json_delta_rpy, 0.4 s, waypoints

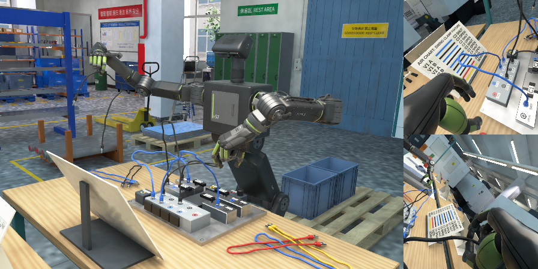R 462 -441 486, 35 45 -82, 34 76 56, 0, tips 18 35 107, 22 52 109, 6 45 63, -10 43 56, -22 42 51. L 484 376 268, -14 -18 -97, -77 64 0, 37, tips 15 -21 124, 23 -73 125, 6 -73 125, -10 -41 65, -21 -39 59. Base. Camera 1316 1103 612, -68 -70 -23, -72 69 3

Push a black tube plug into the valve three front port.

{"right": {"position": {"x": 0.0, "y": 0.2, "z": 0.2}, "grip": 0.01, "thumb": {"thumb_x": 0.2, "thumb_y": 7.8, "thumb_z": -3.6}, "index": {"index_x": -1.1, "index_y": -6.6, "index_z": -4.4}, "middle": {"middle_x": 0.0, "middle_y": -0.3, "middle_z": 0.2}, "ring": {"ring_x": 0.3, "ring_y": -0.3, "ring_z": 0.2}, "little": {"little_x": 0.6, "little_y": -0.7, "little_z": 0.2}}, "left": {"position": {"x": 0.0, "y": 0.8, "z": -0.2}, "rotation": {"roll": -0.1, "pitch": 0.0, "yaw": 0.0}, "thumb": {"thumb_x": 0.2, "thumb_y": -0.7, "thumb_z": -0.4}, "middle": {"middle_x": -0.1, "middle_y": 0.2, "middle_z": 0.0}, "ring": {"ring_x": -0.1, "ring_y": -0.1, "ring_z": -0.6}, "little": {"little_x": 0.1, "little_y": -0.3, "little_z": -0.9}}, "base": {"forward": 0.0, "left": -0.3, "turn_left": 0.0}}
